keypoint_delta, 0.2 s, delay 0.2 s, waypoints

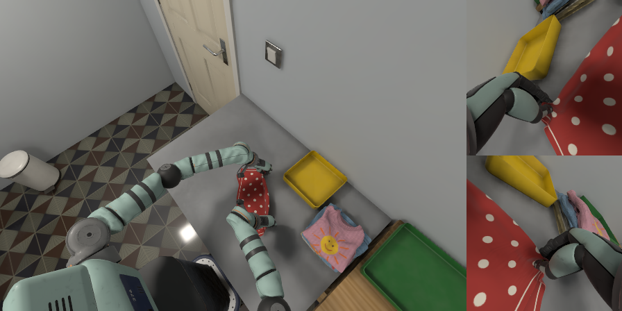R 36 954 184, 2 100 0, 100 -2 4, 0, tips 14 36 102, 19 45 105, 3 47 105. L 39 954 411, 0 100 0, -100 0 5, 0, tips 11 -38 102, 17 -46 105, 3 -45 104. Base. Camera 983, -10 88 47, 99 11 0

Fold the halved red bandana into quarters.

R502507499501500500501499500t503520490i497484492m501492496 L504506500500501501500501501t504481490i500517492m501507497
